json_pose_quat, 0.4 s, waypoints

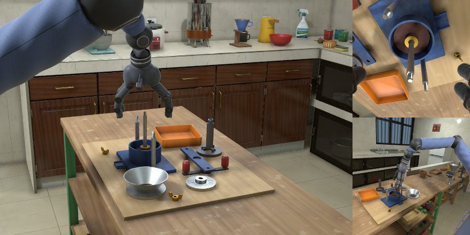R 713 -49 195, 17 30 -94, -86 50 0, 131, tips 0 -77 177, 15 76 178, -15 77 179. Base. Camera 207 -1338 616, 41 86 -30, 90 -43 2
{"arm": {"position": [0.713, -0.049, 0.195], "rotation": [0.151, -0.490, 0.854, 0.088], "gripper": 0.131, "thumb": [0.000, -0.077, 0.177], "index": [0.015, 0.076, 0.178], "middle": [-0.015, 0.077, 0.179]}, "base": [0.000, 0.000, 0.000]}

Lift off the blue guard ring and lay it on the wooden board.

{"arm": {"position": [0.713, -0.049, 0.104], "gripper": 0.123, "thumb": [0.000, -0.074, 0.177], "index": [0.015, 0.070, 0.178], "middle": [-0.015, 0.072, 0.179]}}
